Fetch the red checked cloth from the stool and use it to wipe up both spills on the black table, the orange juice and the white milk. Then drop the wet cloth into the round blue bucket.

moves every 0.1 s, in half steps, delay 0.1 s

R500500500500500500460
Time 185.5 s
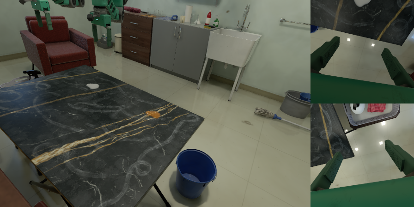C534 R338564527500600500420500560104e339531617 L431570496500600500420500559104e434543583

R489512500500500500460
R475532499500498500460
R457556502
R441572500500498500500
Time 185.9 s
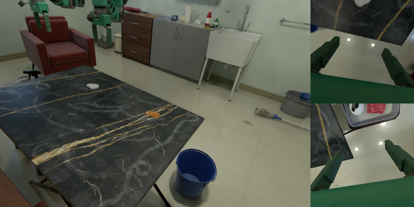C534 R333570527500600500419500559100e337534617 L431570496500600500420500559104e434543583

R432582501500496500460
R428584500500496500460
R428588500499496502460
R428588500499496502465
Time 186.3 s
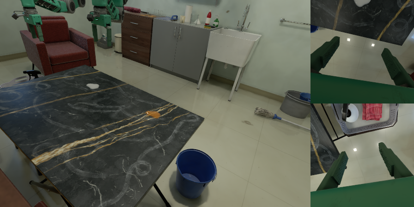C534 R318588527500600500418500557066e333543618 L431570496500600500420500559104e434543583

R430586500
R430586500498498499500
R430586500498496499500
R432584501499496502500
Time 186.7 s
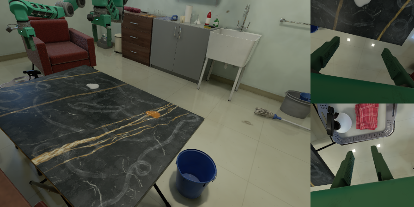C534 R304607527501600500416501555040e329548618 L431570496500600500420500559104e434543583

R441572500
R455554501499498502500
R473532499
R489514500
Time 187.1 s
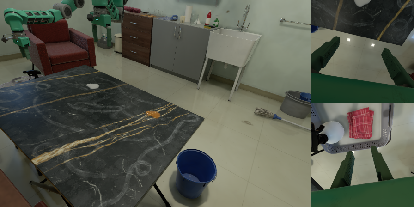C534 R294618527500600500415500553040e327550616 L431570496500600500420500559104e434543583

hold
hold
hold
R500502500 L500504500
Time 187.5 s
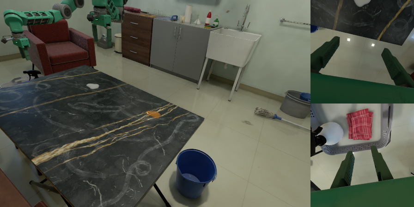C534 R293619527500600500415500553040e326550616 L431570496500600500420500559104e434543583

R500514500e500514500 L500514500e500514500
R500530500e500530500 L500528500e500530500
R500544500e500542500 L500544500e500542500
R500550500e500546500 L500552500e500550500
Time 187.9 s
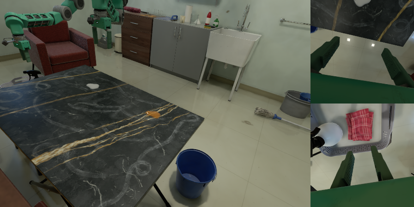C534 R293625527500600500415500553040e326556616 L431576496500600500420500559104e434549583

R500552500e500546500 L500554500e499552502
R500548500e500546500 L500546500e500548500
R500544500e500546500 L500544500e500544500
R500546500e500546500 L500546500e500546500
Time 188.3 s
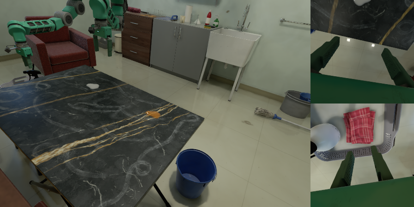C534 R293636527500600500415500553040e326566616 L431587496500600500420500559104e434559583

R500546500e500546500 L500546500e500546500
R500544500e500546500 L500544500e500544500
R500542500e500544500 L500542500e500544500
R500544500e500544500 L500544500e500544500
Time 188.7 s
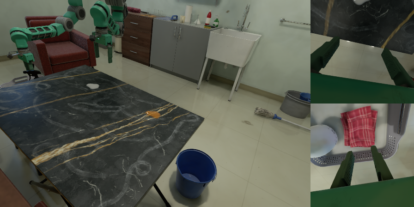C534 R293645527500600500415500553040e326575616 L431597496500600500420500559104e434569583

R500540500e500544500 L500538500e500540500
R500526500e500538500 L500528500e500530500
R500510500
hold
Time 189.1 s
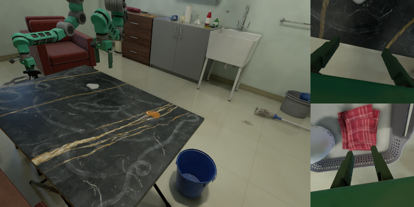C534 R293651527500600500415500553040e326582616 L431603496500600500420500559104e434575583

hold
hold
R500502500
R500504500
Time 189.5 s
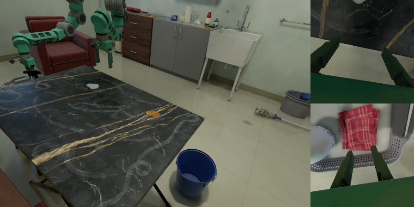C534 R293651527500600500415500553040e326583616 L431602496500600500420500559104e434575583

R498524495
R494548492
R490572488
R489582483
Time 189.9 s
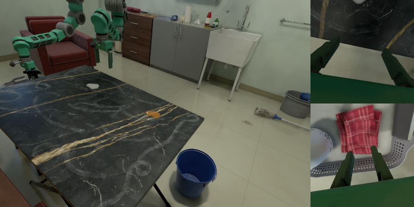C534 R292660525500600500415500553040e325583613 L431602496500600500420500559104e434575583

R492582487
R495572490498500499500
R497560497
R498546499
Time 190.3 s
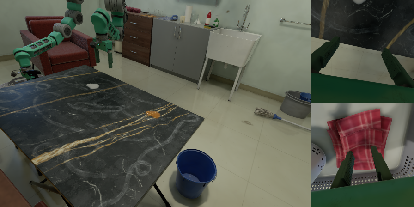C534 R291676523500600500415500553040e323584608 L431602496500600500420500559104e434575583

R500524500
R500508500
hold
R503508503
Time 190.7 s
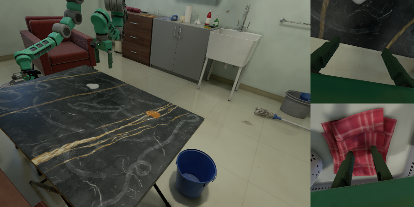C534 R291678523500600500415500553039e322584607 L431602496500600500420500559104e434575583

hold
R503508503500500500490
R502508505500500500490
R502508505500500500490
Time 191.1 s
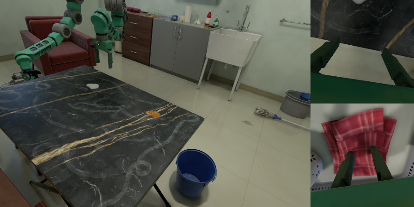C534 R291678523500600499415500553039e323584607 L431602496500600500420500559104e434575583

hold
R503508503503500499490
R503506503503500499490
R503504503500500500490
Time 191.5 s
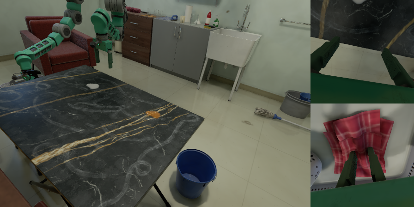C534 R291678523500600500415500553025e322584607 L431602496500600500420500559104e434575583

R503504503500500500490
R501502503500500500492
R502502501500500500494
R501502503500500500495
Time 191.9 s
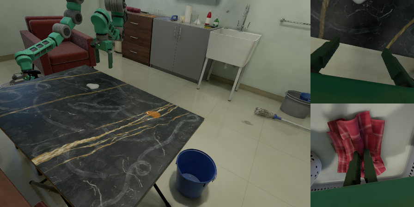C534 R291679523500600500416500554008e322584607 L431602496500600500420500559104e434575583

hold
R501504503
hold
R501508503
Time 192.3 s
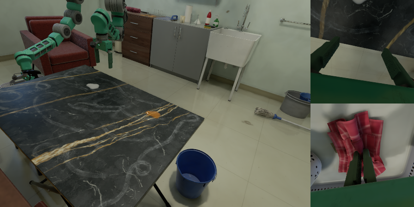C534 R291679523500600499416500554008e323584607 L431602496500600500420500559104e434575583

R501510503
R501510503
hold
hold
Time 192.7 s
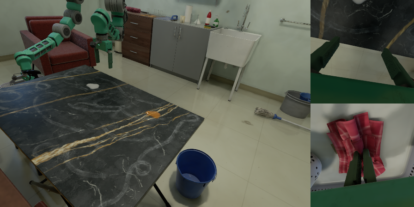C534 R291679523500600499416500554007e322584607 L431602496500600500420500559104e434575583

hold
hold
hold
R502508505
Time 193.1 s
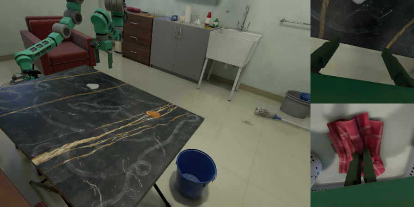C534 R291679523500600499416500554007e322584607 L431602496500600500420500559104e434575583

R502490505
R502466505
R503434503
R501410503
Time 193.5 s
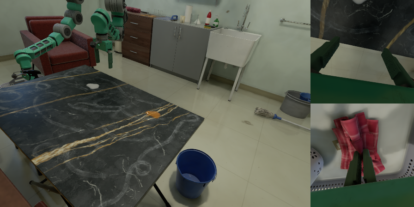C534 R291674523500600500416500554007e323585608 L431602496500600500420500559104e434575583

R501400503
R502396505
R505396510
R505398515
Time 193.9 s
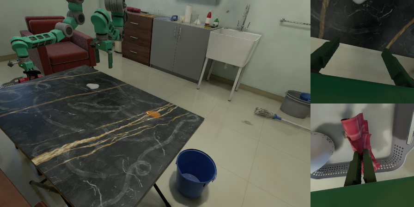C534 R291651525500600499416500554007e325583614 L431602496500600500420500559104e434575583

R507396517
R506398519
R508398520
R508398524
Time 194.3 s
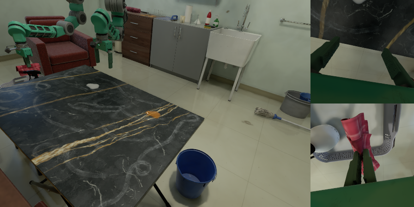C534 R293629529500600499416500554007e326579617 L431602496500600500420500559104e434575583

R510400525
R510408525
R508426520
R506446513
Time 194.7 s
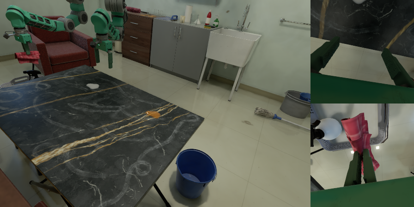C534 R295610534500600499416500554007e327574619 L431602496500600500420500559104e434575583

R504472508
R501488503
hold
hold
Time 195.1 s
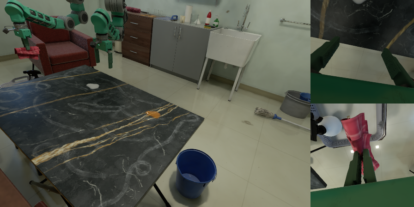C534 R295607535500600500416500553007e327572619 L431602496500600500420500559104e434575583

hold
hold
hold
hold
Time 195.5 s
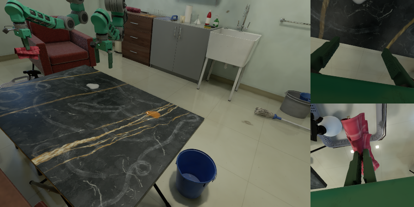C534 R295607535500600500416500554007e327572619 L431602496500600500420500559104e434575583

hold
hold
hold
hold
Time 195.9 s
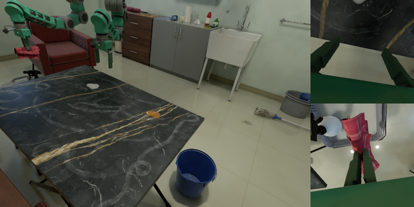C534 R295607535500600500416500554007e327572619 L431602496500600500420500559104e434575583

hold
hold
B500504500
B499511500
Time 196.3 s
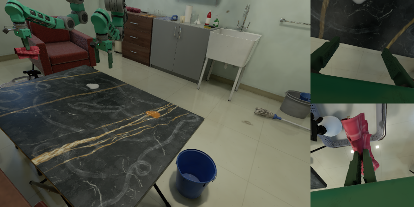C534 R295607534500600500416500554007e327572619 L431603496500600500420500559104e434575583

B498519500
Re500484500 B498526500
B497532500
B497539500
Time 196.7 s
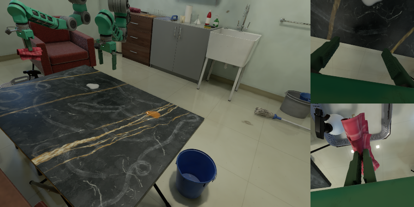C534 R304607529500600500416500554007e337571613 L440603490500600500420500559104e443575577

Re500488500 B496545500
B496550500
Re500488500 B495555499
Re500488500 B495559499
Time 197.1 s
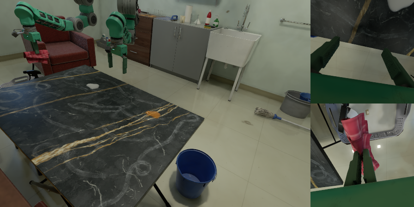C534 R323607517500600500416500554007e355570602 L459603479500600500420500559104e462575566

Re500488500 B495563500
Re500488500 B495566500
Re500488500 B494569500
Re500488500 B494570500
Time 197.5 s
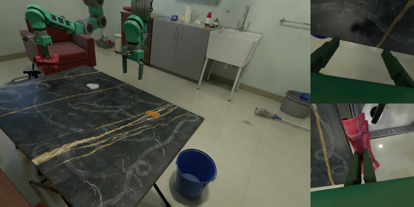C534 R348607502500600500416500554007e380570587 L484602463500600500420500560104e487575551

Re500488500 B494571500
Re500488500 B494570499
Re500488500 B494569499
Re500488500 B494569500
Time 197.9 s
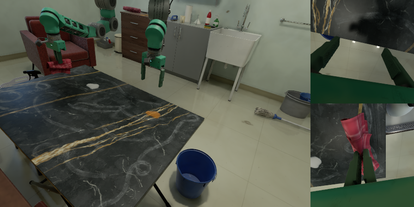C534 R374607486500600500416500554007e407570571 L510602447500600500420500560104e513575534

Re500488500 B495567500
Re500488500 B495563500
Re500488500 B495560500
Re500488500 B495556500
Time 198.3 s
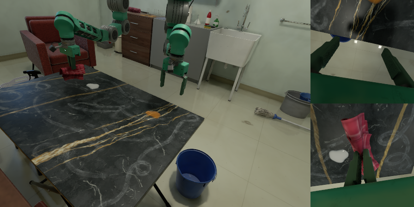C534 R398607471500600500416500554007e431570556 L534602431500600500420500560104e537575519

Re500488500 B496551499
Re500488500 B496545500
Re500488500 B497539500
Re500488500 B497533500
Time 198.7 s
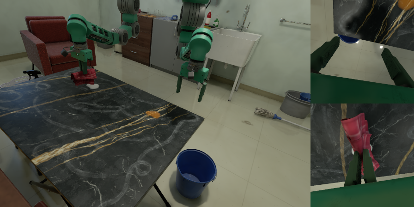C534 R416607460500600500416500554007e448570545 L552602421500600500420500560104e555575508

Re500488500 B498526500
Re500488500 B498519500
Re500488500 B499512500
Re500488500 B500506500
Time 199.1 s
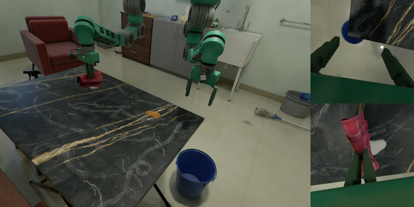C534 R424607455500600500416500554007e456570540 L560602416500600500420500560104e562575503

R497500501
Re500488500
hold
hold
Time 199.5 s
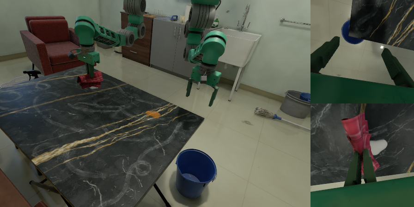C534 R424607455500600500416500554007e456570540 L559603416500600500420500560104e563575503

hold
hold
hold
hold
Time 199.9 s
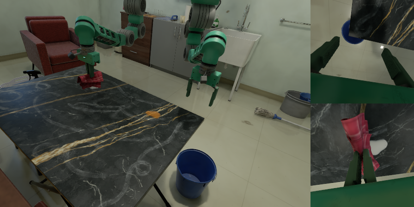C534 R424607455500600500416500554007e456570540 L560602416500600500420500560104e563575503

hold
hold
R497504501
R487520506
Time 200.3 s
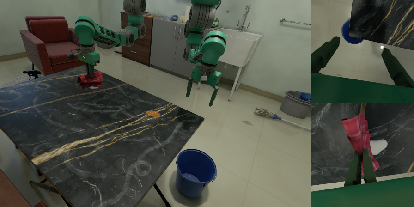C534 R424607455500600500416500554007e456570540 L560602416500600500420500560104e563575503

R476540513
R465556519
R460562524
R459562526
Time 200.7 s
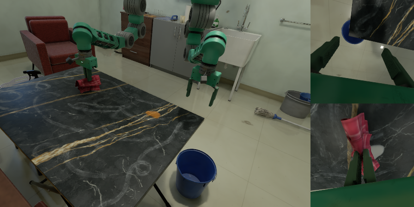C534 R418616458500600500416500554007e456573542 L560602416500600500420500560104e563575503

R462554524500500500500
R458542529
R455528537
R457514550
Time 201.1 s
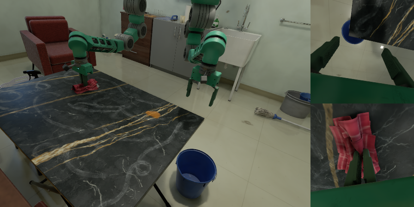C534 R408626464500600499416501554007e454579546 L560602415500600500420500560104e563575503

R468510561
R496510564e519504543
R523510559e528502546
R550510537
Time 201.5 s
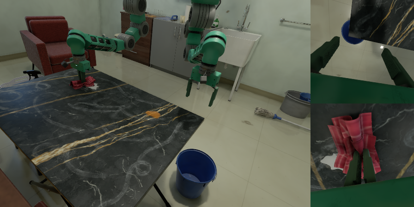C534 R405626475500600499416500554007e456580552 L559602415500600500420500560104e563575503

R568510512
R572508488
R570508472
R560508458
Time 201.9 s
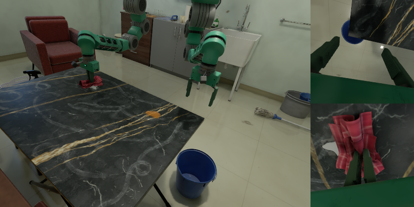C534 R418626475499600500416499554007e461581558 L559603416500600500420500560104e563575503

R549506447
R527506442
R501506443
R470506459
